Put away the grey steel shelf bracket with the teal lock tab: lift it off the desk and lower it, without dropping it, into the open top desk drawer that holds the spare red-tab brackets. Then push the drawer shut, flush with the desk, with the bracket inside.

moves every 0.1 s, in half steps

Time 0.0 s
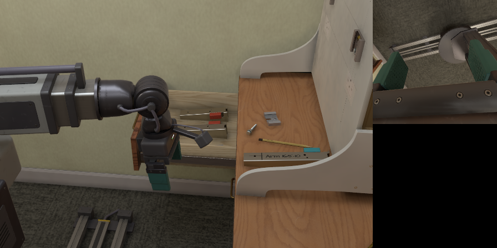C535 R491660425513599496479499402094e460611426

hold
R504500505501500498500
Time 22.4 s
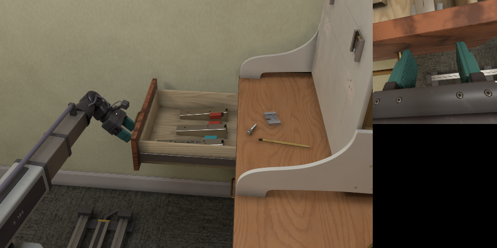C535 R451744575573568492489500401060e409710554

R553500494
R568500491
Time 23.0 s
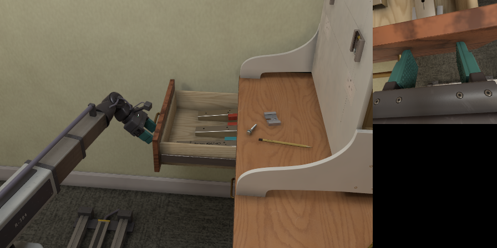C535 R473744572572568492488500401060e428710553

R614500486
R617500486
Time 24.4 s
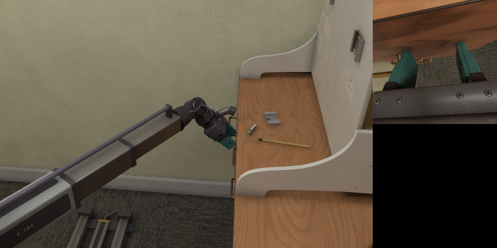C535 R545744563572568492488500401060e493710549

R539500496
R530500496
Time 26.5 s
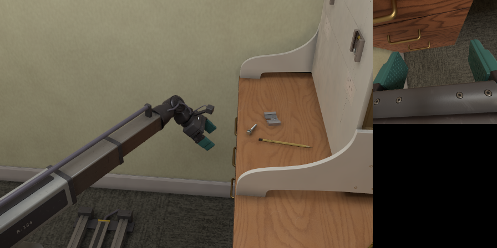C535 R525743566572569491488500401094e474710550

hold
hold
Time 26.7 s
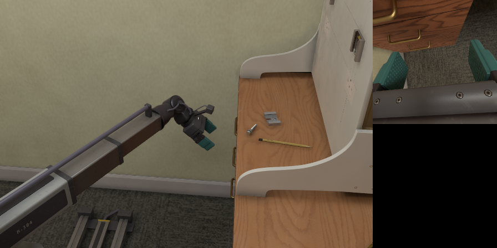C535 R525743566572569491488500401094e474710550

hold
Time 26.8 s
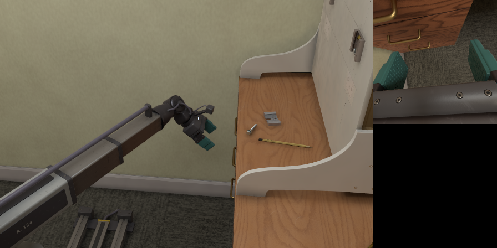C535 R525743566572569491488500401094e474710550

R500500500
done
